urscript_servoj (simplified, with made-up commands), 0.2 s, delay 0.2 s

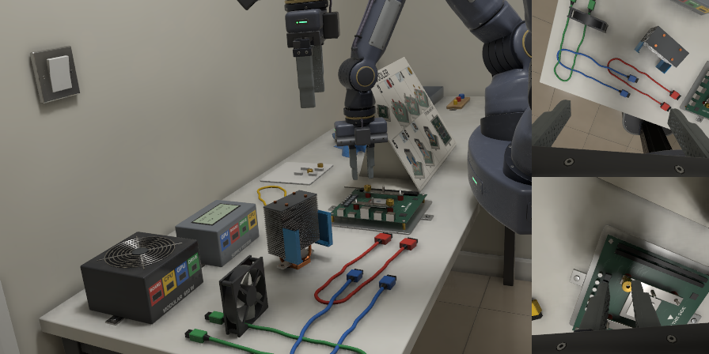R joints -30 46 -18 114 -13 28 108, 400 -97 78, 0 0 -100, -98 -18 0, 24. L joints -11 13 -15 88 -17 79 0, 443 303 343, 0 0 -100, 0 -100 0, 110. Torso joints 564. Base. Camera 320 1186 500, 22 -93 -31, -98 -20 -10
right: servoj([-0.5242, 0.7989, -0.3187, 1.9944, -0.2291, 0.4812, 1.8854])
right: rq_move(199)
left: servoj([-0.1852, 0.2298, -0.2544, 1.5353, -0.2985, 1.3704, -0.0042])
left: rq_move(0)
set_torso([0.564])
set_base([0.000, 0.000, 0.0000])

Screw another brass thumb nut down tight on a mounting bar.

right: servoj([-0.2053, 0.7657, -0.0749, 1.7114, -0.4274, 0.7634, 1.0776])
set_base([0.000, 0.000, 0.0002])
